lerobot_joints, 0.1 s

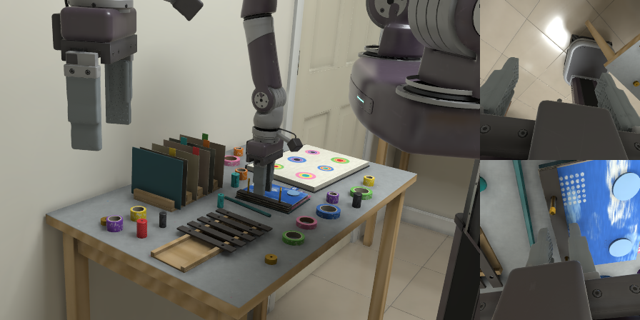R joints 29 65 23 106 0 -14 -1, 295 -319 45, -1 0 -100, -47 -88 0, 23. L joints 20 33 3 96 0 47 -20, 466 338 361, 0 0 -100, 0 -100 0, 94. Torso joints 879. Base. Camera 284 873 515, 6 -95 -32, -99 -8 6
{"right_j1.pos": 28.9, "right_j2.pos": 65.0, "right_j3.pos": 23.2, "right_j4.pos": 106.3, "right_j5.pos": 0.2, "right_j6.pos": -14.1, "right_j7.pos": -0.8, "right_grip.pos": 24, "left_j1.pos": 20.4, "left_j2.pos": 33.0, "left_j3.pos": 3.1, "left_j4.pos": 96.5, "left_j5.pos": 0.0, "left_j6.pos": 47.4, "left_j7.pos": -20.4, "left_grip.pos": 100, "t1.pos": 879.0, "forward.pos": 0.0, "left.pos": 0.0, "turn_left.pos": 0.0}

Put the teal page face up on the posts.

{"right_j1.pos": 27.7, "right_j2.pos": 58.1, "right_j3.pos": 21.6, "right_j4.pos": 110.3, "right_j5.pos": 1.4, "right_j6.pos": -9.4, "right_j7.pos": -0.7, "right_grip.pos": 12, "left_j1.pos": 20.4, "left_j2.pos": 33.0, "left_j3.pos": 3.1, "left_j4.pos": 96.5, "left_j5.pos": 0.1, "left_j6.pos": 47.4, "left_j7.pos": -20.4, "left_grip.pos": 100, "t1.pos": 879.0, "forward.pos": 0.0, "left.pos": 0.0, "turn_left.pos": 0.0}
